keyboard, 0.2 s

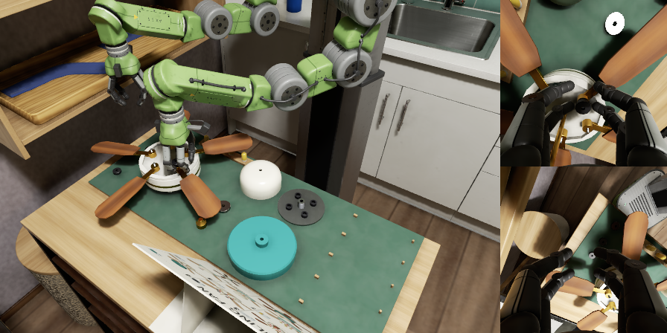R -376 613 950, 0 100 -1, 100 0 0, 31, tips 19 -24 146, 18 23 147, -18 24 146, -18 -23 147. L -204 677 729, 0 100 0, -16 0 -99, 27, tips 19 22 147, 18 -22 147, -18 -22 147, -18 22 147. Base. Camera 786, -2 69 72, 100 3 0

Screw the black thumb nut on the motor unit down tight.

L> w5 q14 x9 thumb 0 -3 0 index 0 2 0 middle 0 2 0 ring 0 -2 0
